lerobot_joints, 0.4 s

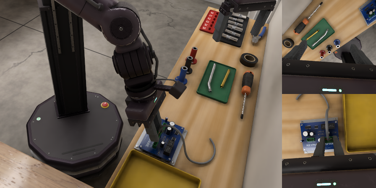R joints 93 -7 -122 59 -42 8 119, 605 119 58, 28 27 -92, 71 -70 0, 19. L joints -41 129 37 96 -76 27 124, 490 367 235, 0 0 -100, 0 -100 0, 110. Torso joints 786. Camera 929 -106 576, -63 32 -71, 36 93 11
{"right_j1.pos": 93.3, "right_j2.pos": -6.5, "right_j3.pos": -121.7, "right_j4.pos": 59.1, "right_j5.pos": -42.1, "right_j6.pos": 7.9, "right_j7.pos": 118.9, "right_grip.pos": 18, "left_j1.pos": -40.6, "left_j2.pos": 128.5, "left_j3.pos": 36.7, "left_j4.pos": 96.2, "left_j5.pos": -75.7, "left_j6.pos": 26.7, "left_j7.pos": 124.4, "left_grip.pos": 100, "t1.pos": 786.1}

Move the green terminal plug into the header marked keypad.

{"right_j1.pos": 94.3, "right_j2.pos": -5.8, "right_j3.pos": -120.8, "right_j4.pos": 60.3, "right_j5.pos": -43.3, "right_j6.pos": 8.2, "right_j7.pos": 118.9, "right_grip.pos": 8, "left_j1.pos": -40.8, "left_j2.pos": 128.8, "left_j3.pos": 36.7, "left_j4.pos": 95.9, "left_j5.pos": -75.6, "left_j6.pos": 26.9, "left_j7.pos": 124.3, "left_grip.pos": 100, "t1.pos": 785.5}
